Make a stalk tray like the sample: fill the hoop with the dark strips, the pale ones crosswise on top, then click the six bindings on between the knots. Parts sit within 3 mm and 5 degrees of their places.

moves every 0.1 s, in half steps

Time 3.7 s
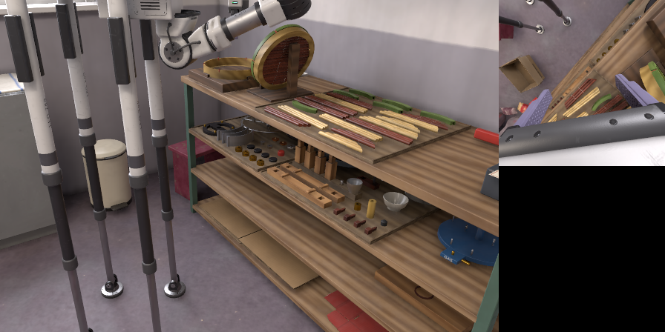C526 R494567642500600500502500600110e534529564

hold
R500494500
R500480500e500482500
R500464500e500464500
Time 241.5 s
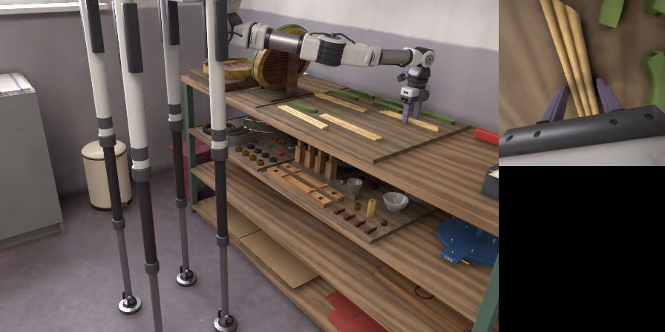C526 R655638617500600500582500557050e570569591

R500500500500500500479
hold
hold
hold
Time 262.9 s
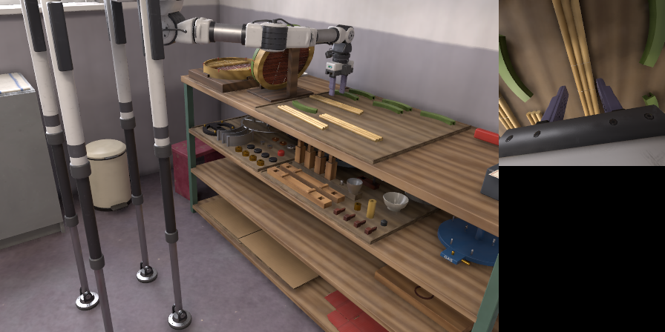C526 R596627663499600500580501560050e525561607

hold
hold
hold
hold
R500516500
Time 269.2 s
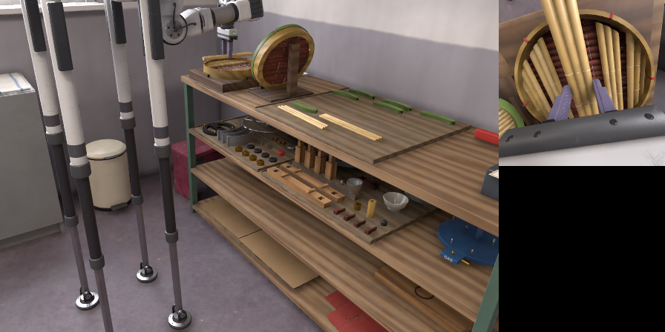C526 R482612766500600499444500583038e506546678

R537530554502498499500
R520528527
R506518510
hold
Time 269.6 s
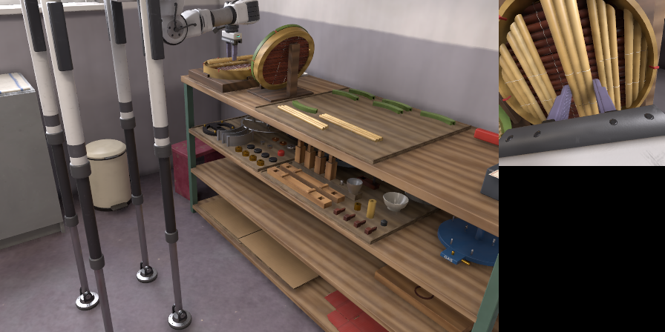C526 R486616771500600500444500583038e503550683

R500502500
hold
hold
R500506500
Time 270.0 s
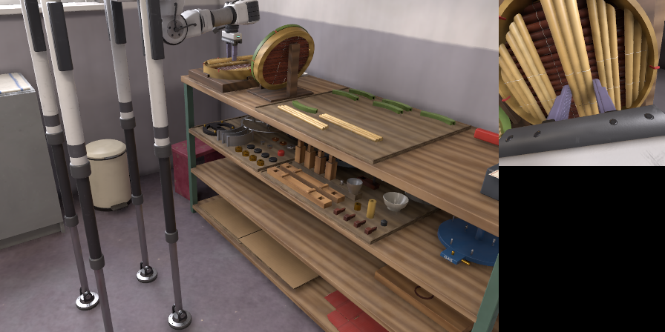C526 R486616771500600500444500583038e503550683

R499512503
R499518503
R498522501
R500528500
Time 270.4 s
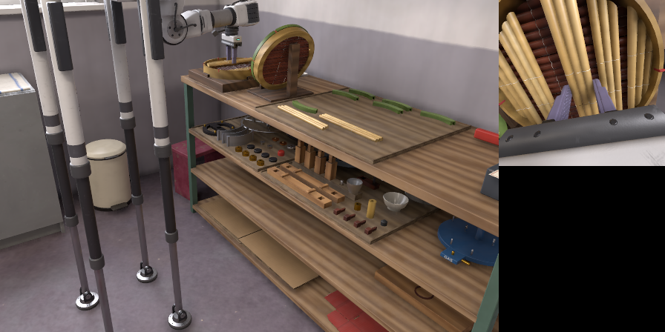C526 R486620771500600500444500583038e503552683

R500532500
R497524508
R490512513
R489502515
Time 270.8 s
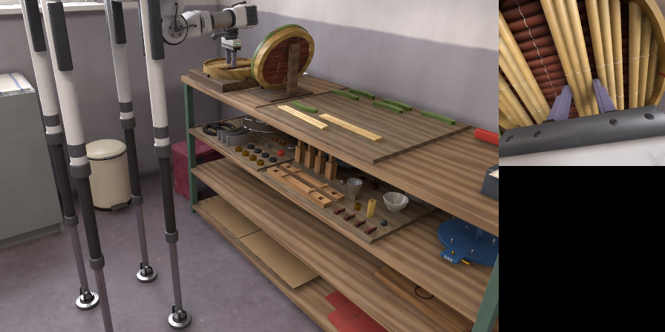C526 R485625772500600500444500583038e502554685

R490500513
R495494509
R496490506
R495490509
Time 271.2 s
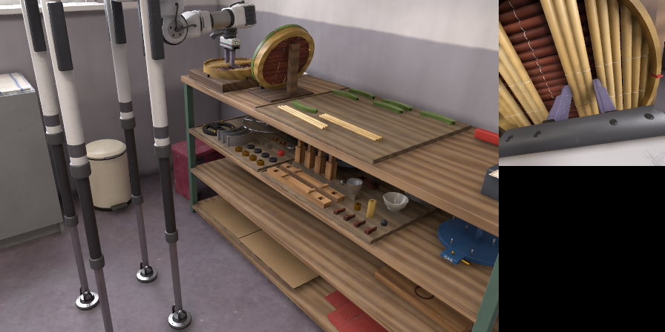C526 R484624774500600500444500583038e500554686

R492496512
R493500509
hold
hold
R500500500500500500510
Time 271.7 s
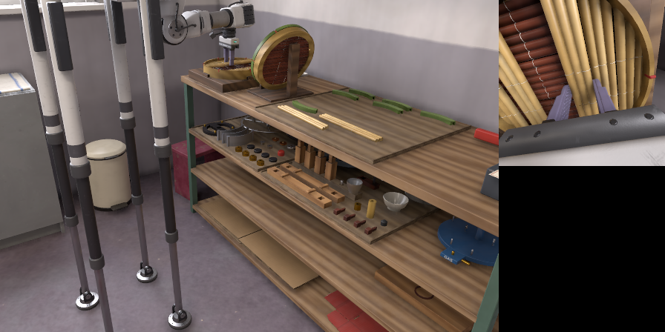C526 R483623776500600500444500583038e498554688

R500500500500500500504
hold
hold
hold
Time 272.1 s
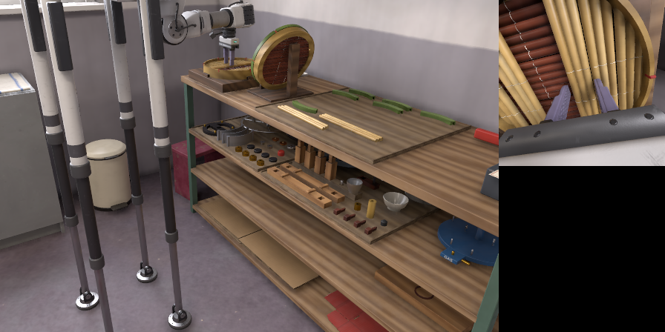C526 R483623776500600500444500583042e498554688

hold
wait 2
R500488500
R500472500
R498454501
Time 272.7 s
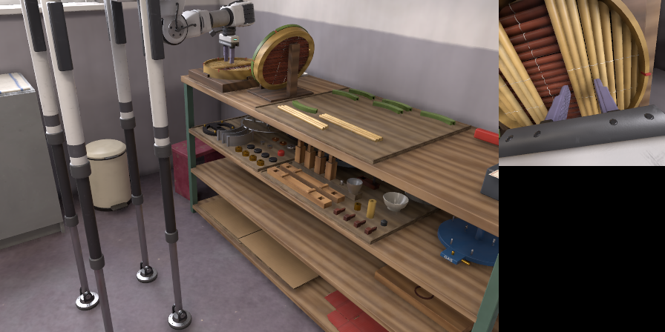C526 R483620776500600500444500583042e498553688

R498444494500500500508
R491448467500502500500
R482462436500504500500
R476480400500508500500
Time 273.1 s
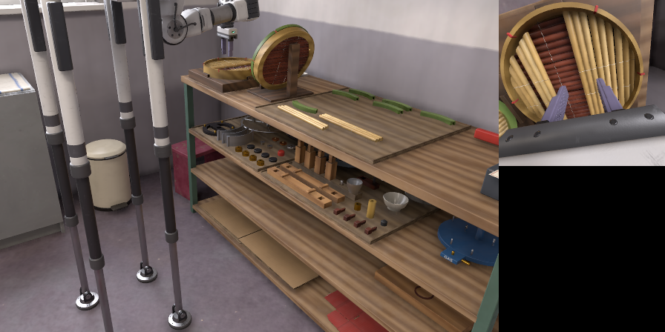C526 R480610767500600501445500584050e503547683

R472492380498516501500
R473498366498524501500
R477500365498532501500
R484502362498536501500
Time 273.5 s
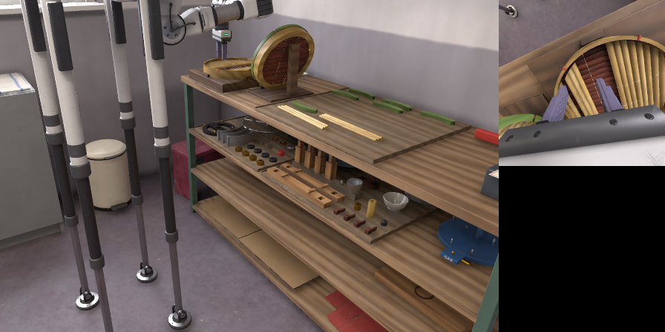C526 R475610741501600501461499592050e515542664

R491502363498538501500
R498502363496538502500
R504502362498538501500
R513502363498540501500
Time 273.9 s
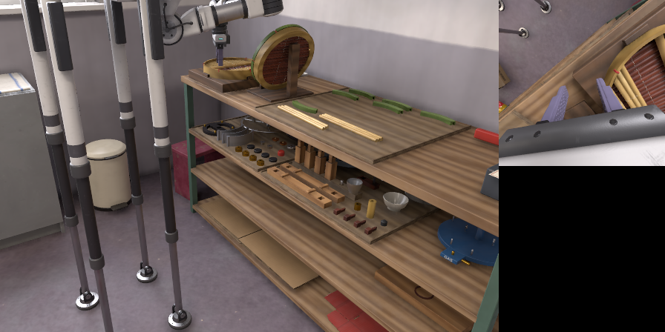C526 R475610714501600501486499599050e522538642

R522502363498540501500
R531500366499540503500
R539500369499538503500
R550500374498538501500
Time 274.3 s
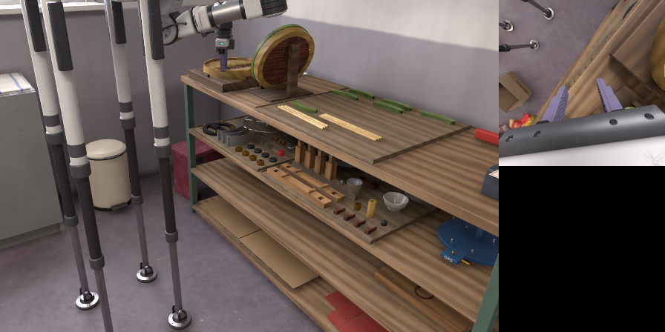C526 R481609687500600501513499599050e523535613

R560502378498538501500
R569502383498540501500
R577500388498540501500
R585500396498538501500
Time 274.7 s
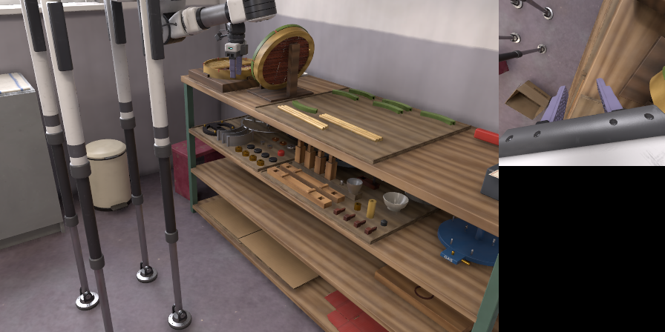C526 R496610664500600500539500592050e512534580

R592500402500538500500
R599500410500538500500
R605500414499538498500
R610500420497538499500
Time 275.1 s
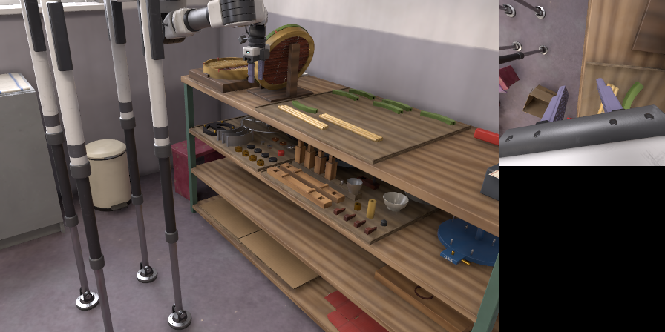C526 R516610645500600501562499578050e497536560

R612502426497538499500
R615508433500536500500
R619516438499534498500
R620528444499530498500
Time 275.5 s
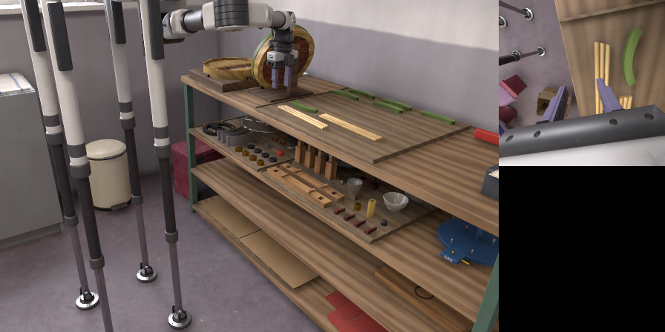C526 R539612631500600500580500561050e493538555

R613540454499524498500
R590556465499514498500
R564566478499506498500
R533560491
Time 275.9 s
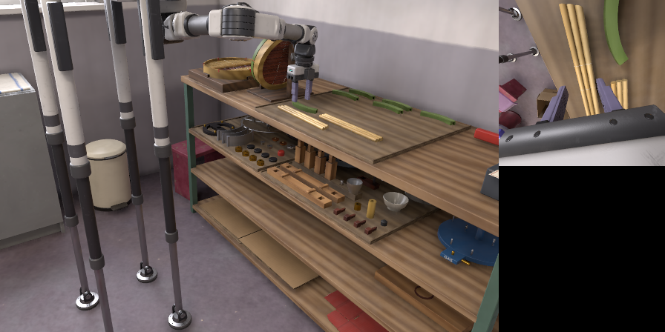C526 R555623624499600500585501553050e497545558

R514542498
R503522501
hold
hold
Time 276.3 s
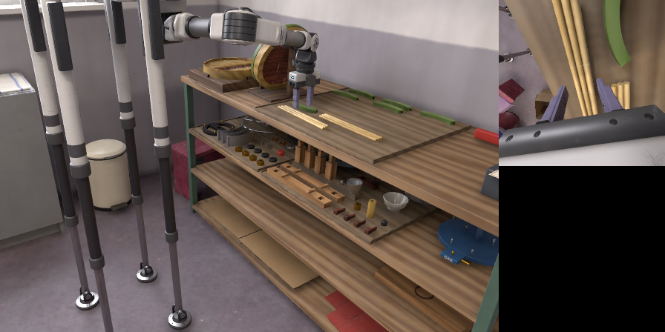C526 R556627624500600500585500553050e499548558

hold
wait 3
R499500503
hold
hold
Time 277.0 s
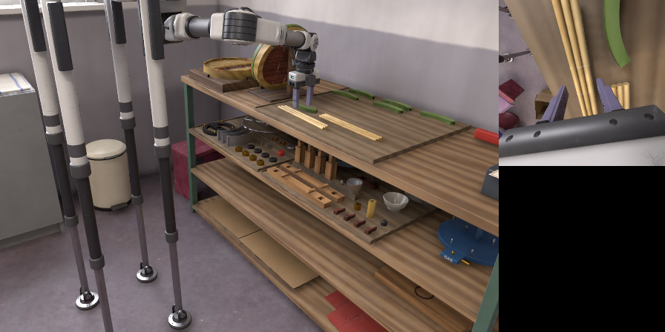C526 R556627624500600500585500553050e499548558

hold
R503514497500504500500
R505530496502506499500
R505540496
R503540497500502500500
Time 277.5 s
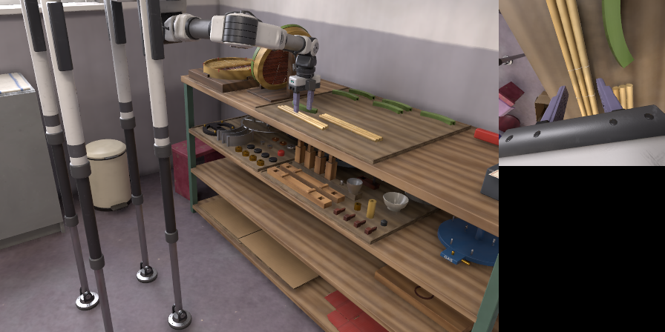C526 R556632624500600501586499551050e499551558

R500532500
R501524502
R500512500
hold
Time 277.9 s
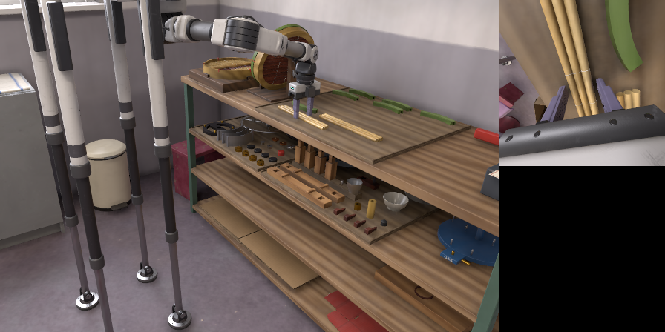C526 R557637624500600500586500551050e500553559

R500500500
R500500500500500500479
hold
hold
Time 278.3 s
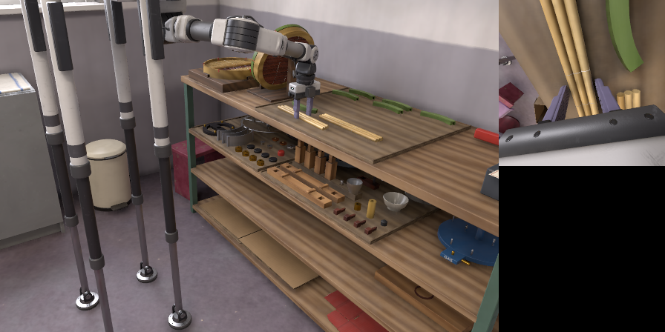C526 R556638624500600500586500551040e500553559

hold
hold
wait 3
R500488500
R500472500
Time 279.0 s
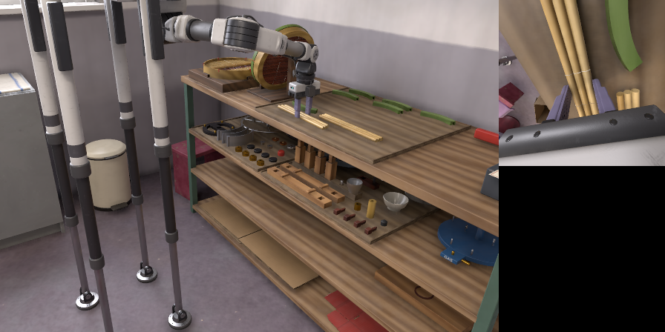C526 R556636624500600500586500551038e500553559

R500454500
R498440501e491472495
R485426506e485466491
R468418511
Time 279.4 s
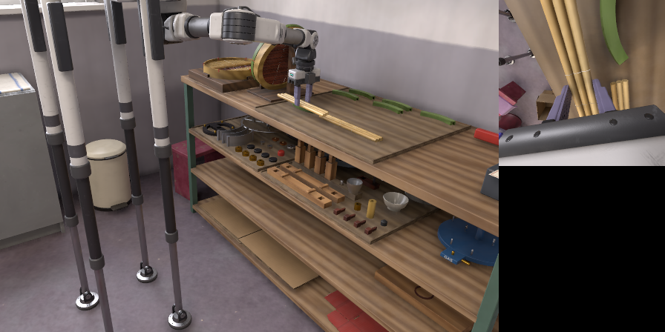C526 R556625624501600500586499551038e498547558

R432424524
R403436538
R383456548
R378472557499500503500
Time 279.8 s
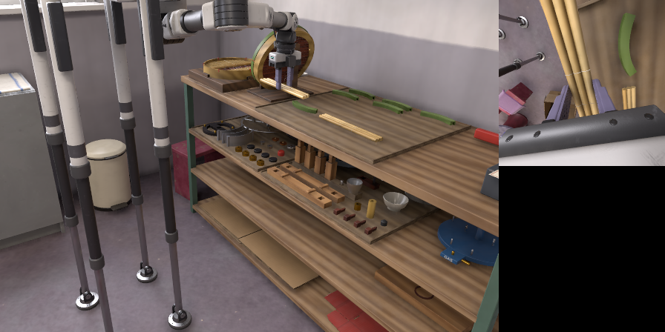C526 R535611632501600500586499551038e493538555

R377486564
R380492571
R385498578
R390500584
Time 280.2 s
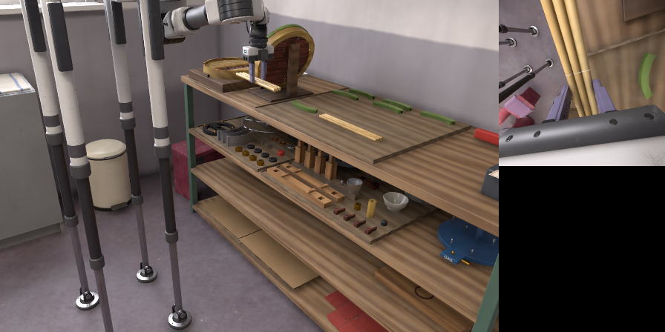C526 R515609645501600500586500550038e495533559

R395502593
R402500599
R412500607e582492626
R422500614e579496645
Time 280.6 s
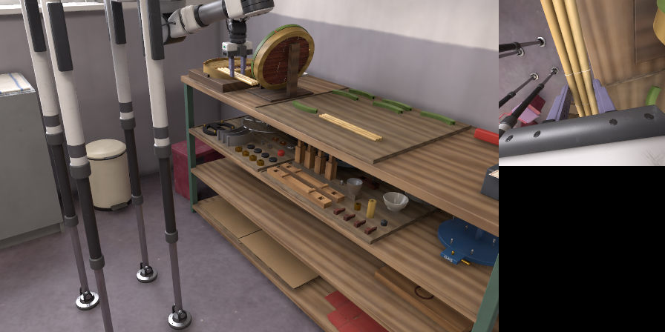C526 R493609668501600500586500551038e510530579

R431500621501502502500e568498660
R443500625500506500500e552500664
R454500625500524500500e534498657
R467500624502544499500
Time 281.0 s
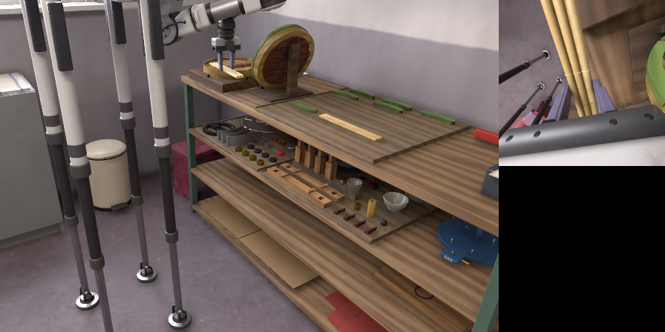C526 R482610693500600499591500541038e521529612

R480498619502560499500
R489498615502568499500
R496498612502570499500
R503500611502570499500
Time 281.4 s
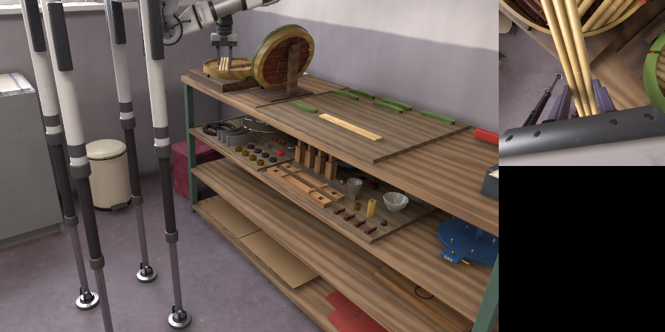C526 R480610713500600499600500501038e520528637

R509500611502570499500
R513498611502570499500
R517498610502570499500
R523500609502570499500
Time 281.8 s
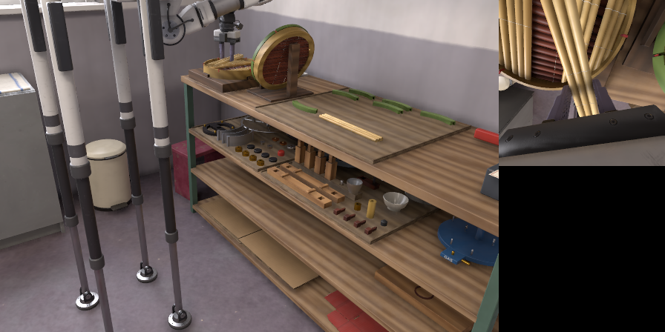C526 R482610736500600499589500454038e515529655

R528500610502570499500
R534502609502566499500
R533510601502548499500
R532520588502530499500
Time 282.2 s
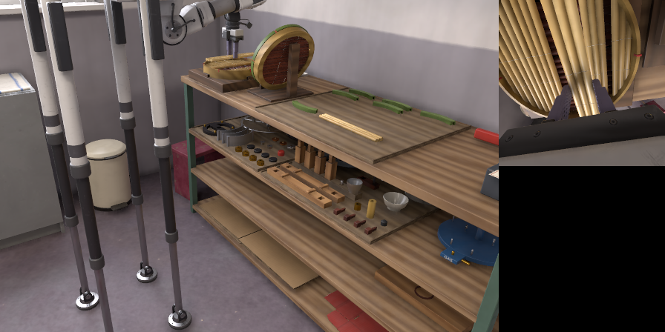C526 R488611759500600500559500420038e508534672

R523530555
R514532523
R508522503502500499500
hold
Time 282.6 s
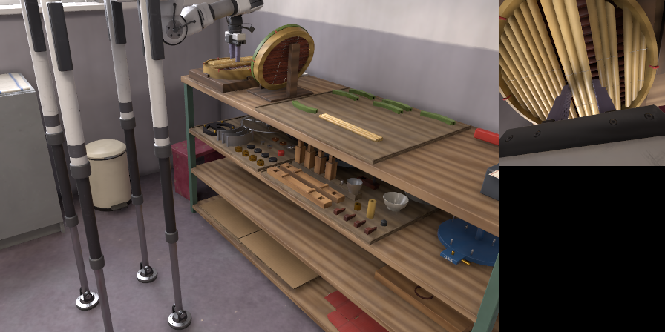C526 R491616764500600500556500417038e505539678

hold
hold
R500506500
R501512502
R501520502
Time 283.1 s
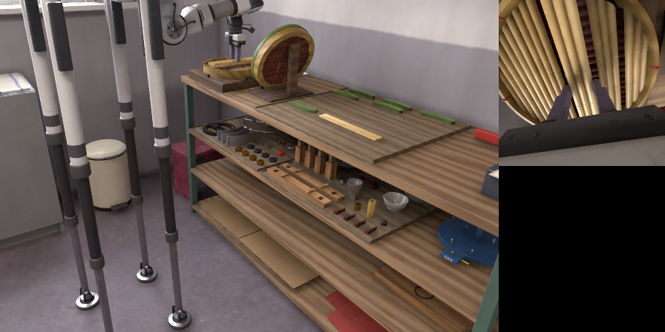C526 R491617764500600500556500417038e505539678

R501522502
R500528500
R501532497
R505526491
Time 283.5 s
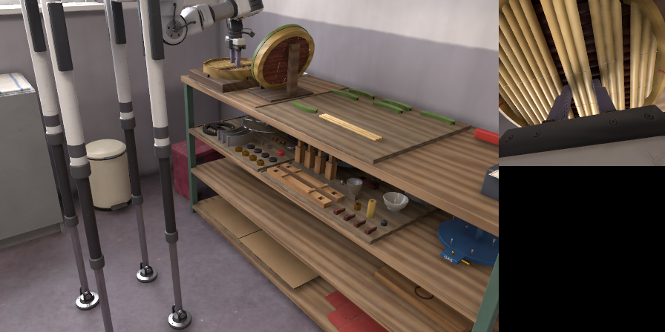C526 R491623764500600500556500417038e505542678

R510512487
R511502485
R511498485
R507494491
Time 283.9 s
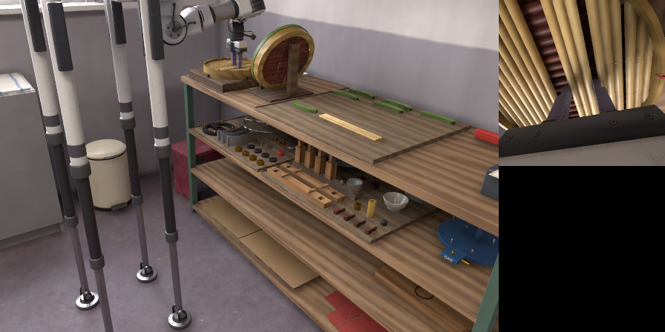C526 R493624762500600500556500417038e507542676

R504490494
R505492491
R508498488
R507500491
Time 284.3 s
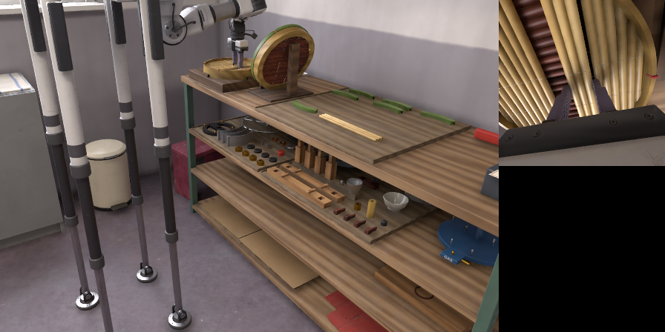C526 R494623760500600500556500417038e508541674

hold
hold
hold
R500500500500500500510
R500500500500500500504
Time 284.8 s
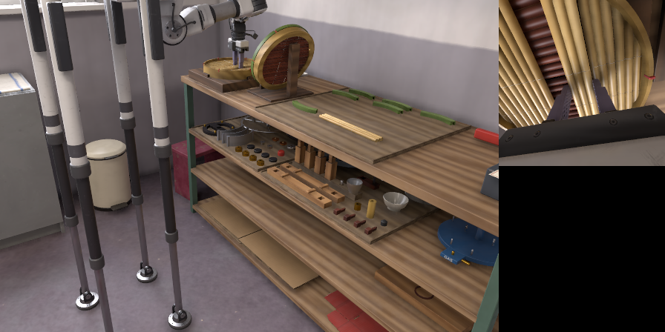C526 R494623759500600500556500417038e509541674

hold
hold
hold
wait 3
R500488500
